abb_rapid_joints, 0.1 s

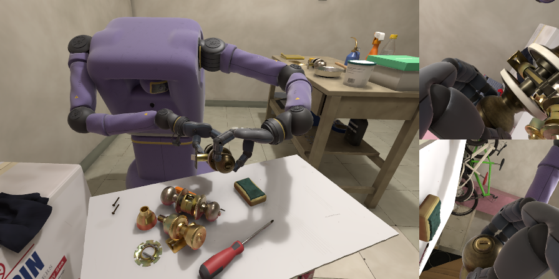R joints 78 -7 -88 90 -18 -35 2, 545 266 122, 86 40 -32, -34 91 23, 40, tips 17 12 106, 26 67 107, 7 67 106. L joints 87 69 -69 88 -24 50 72, 662 307 166, 43 -50 -75, -3 83 -56, 40, tips 17 -13 106, 26 -68 107, 7 -68 107. Torso joints 27. Camera 1088 278 461, -87 -3 -48, -4 100 1
T_ROB_R: MoveAbsJ [77.6,-7.4,-87.7,89.8,-17.9,-35.4,1.6], vmax, fine, tool0;
T_ROB_R: g_MoveTo 39.5;
T_ROB_R: Set_thumb [17.3,11.8,105.5];
T_ROB_R: Set_index [26.3,67.0,106.5];
T_ROB_R: Set_middle [7.2,66.9,106.5];
T_ROB_L: MoveAbsJ [87.3,69.3,-69.5,88.0,-23.6,50.0,72.4], vmax, fine, tool0;
T_ROB_L: g_MoveTo 39.6;
T_ROB_L: Set_thumb [17.1,-12.5,105.5];
T_ROB_L: Set_index [26.3,-67.7,106.6];
T_ROB_L: Set_middle [7.2,-67.7,106.6];
Set_torso [26.9];

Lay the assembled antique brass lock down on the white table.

T_ROB_R: MoveAbsJ [77.3,-7.9,-87.0,89.9,-12.8,-36.5,2.7], vmax, fine, tool0;
T_ROB_R: g_MoveTo 24.4;
T_ROB_R: Set_thumb [22.7,57.9,85.6];
T_ROB_R: Set_index [26.3,35.1,92.4];
T_ROB_R: Set_middle [7.2,48.1,101.4];
T_ROB_L: MoveAbsJ [88.1,68.0,-72.2,86.1,-26.1,52.4,77.5], vmax, fine, tool0;
T_ROB_L: g_MoveTo 24.8;
T_ROB_L: Set_thumb [23.4,-58.6,85.5];
T_ROB_L: Set_index [26.3,-34.7,91.6];
T_ROB_L: Set_middle [7.2,-47.8,100.6];
